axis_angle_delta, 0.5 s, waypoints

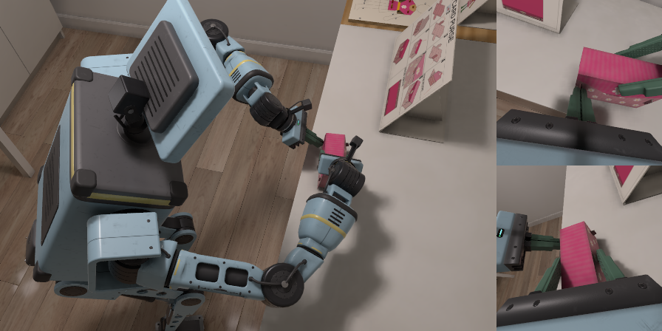R 631 15 850, 13 76 -64, 92 -33 -20, 64. L 604 94 824, 68 -21 -70, -33 -94 -3, 1. Base. Camera 322 -755 2050, 4 56 -83, 98 -19 -8

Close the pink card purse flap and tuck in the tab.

right position: -0.1 0.0 -0.3; rotation: -0.30 -0.95 0.10 3.4; gripper: 5.9
left position: 0.0 0.0 0.0; rotation: -0.25 -0.96 0.14 0.2; gripper: 0.0
base: 0.0 0.0 0.0
